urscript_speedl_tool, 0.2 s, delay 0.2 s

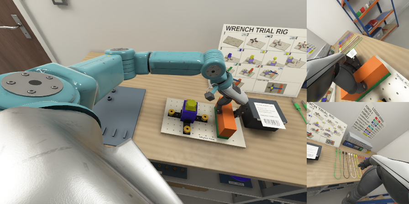R 549 174 21, 0 100 1, 76 -1 64, 96, tips 15 -12 123, 21 106 124, 4 106 125. L 283 433 315, 4 100 -2, -98 4 19, 40, tips 15 -19 125, 24 -73 126, 6 -73 126. Base. Head 50 50. Camera 518, 0 76 65, 100 0 0

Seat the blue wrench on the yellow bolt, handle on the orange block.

speedl(in_tool([0.000, 0.000, 0.000, 0.00, 0.00, 0.00]), a=5) # right
rq_move(0) # right
set_thumb([0.000, 0.000, 0.000]) # right
set_index([0.000, 0.000, 0.000]) # right
set_middle([0.000, 0.000, 0.000]) # right
speedl(in_tool([0.000, 0.000, 0.000, 0.00, 0.00, 0.00]), a=5) # left
rq_move(120) # left
set_thumb([0.000, -0.008, 0.000]) # left
set_index([0.000, 0.000, 0.000]) # left
set_middle([0.000, 0.000, 0.000]) # left
set_base([0.000, 0.000, 0.00])
set_head([0.00, 0.00])
